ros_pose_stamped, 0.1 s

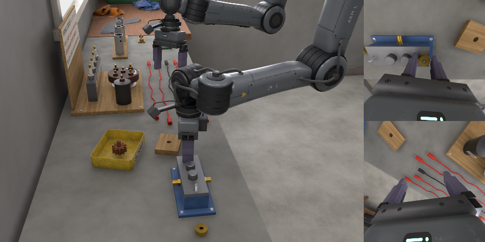R 459 -46 1030, 2 15 -99, 80 -60 -7, 94. L 390 290 924, 0 0 -100, -2 -100 0, 35. Base. Camera 385 1055 1465, 3 -87 -50, -100 -3 0
right_pose: {position: {x: 0.4594, y: -0.0463, z: 1.0299}, orientation: {x: -0.893, y: -0.444, z: -0.044, w: 0.062}}
right_gripper: {position: 0.0940}
left_pose: {position: {x: 0.3900, y: 0.2898, z: 0.9238}, orientation: {x: -1.000, y: 0.009, z: 0.000, w: 0.001}}
left_gripper: {position: 0.0346}
base: {forward: 0.0000, left: 0.0000, turn_left: 0.000}

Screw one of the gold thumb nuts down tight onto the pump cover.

right_pose: {position: {x: 0.4595, y: -0.0464, z: 1.0296}, orientation: {x: -0.893, y: -0.444, z: -0.044, w: 0.062}}
left_pose: {position: {x: 0.3901, y: 0.2899, z: 0.9240}, orientation: {x: -0.997, y: -0.074, z: 0.000, w: 0.001}}
base: {forward: -0.0001, left: 0.0001, turn_left: 0.000}
